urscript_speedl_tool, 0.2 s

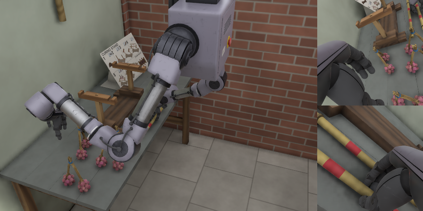R -66 1102 1485, 0 100 0, -94 0 33, 15, tips 15 30 125, 22 61 126, 5 60 126, -12 59 122, -31 59 109. L -418 763 956, 0 100 -1, 9 -1 -100, 48, tips 15 -15 124, 23 -79 126, 5 -78 125, -14 -79 122, -35 -79 109. Base. Camera 1121, -2 56 83, 100 3 0

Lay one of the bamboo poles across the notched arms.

speedl(in_tool([0.000, 0.000, 0.000, 0.00, 0.00, 0.00]), a=5) # right
rq_move(254) # right
set_thumb([0.014, 0.112, -0.045]) # right
set_index([-0.003, -0.055, -0.023]) # right
set_middle([0.000, -0.025, -0.009]) # right
set_ring([0.001, -0.004, -0.008]) # right
set_little([0.000, 0.000, 0.000]) # right
speedl(in_tool([0.000, 0.000, 0.000, 0.00, 0.00, 0.00]), a=5) # left
rq_move(124) # left
set_thumb([0.000, 0.000, 0.000]) # left
set_index([0.000, 0.000, 0.000]) # left
set_middle([0.000, 0.000, 0.000]) # left
set_ring([0.000, 0.000, 0.000]) # left
set_little([0.000, 0.000, 0.000]) # left
set_base([0.000, 0.000, 0.00])
